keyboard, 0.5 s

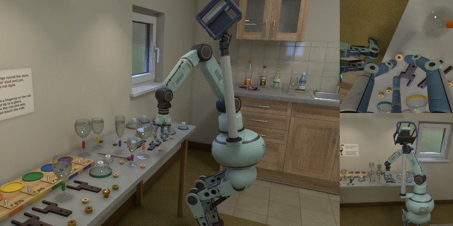R -19 537 1523, 0 100 0, -90 0 43, 37, tips 0 -8 147, 25 14 147, -37 22 147. Base. Camera 611, 1 24 97, 100 -4 0

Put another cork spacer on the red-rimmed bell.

> a10 f41 s4
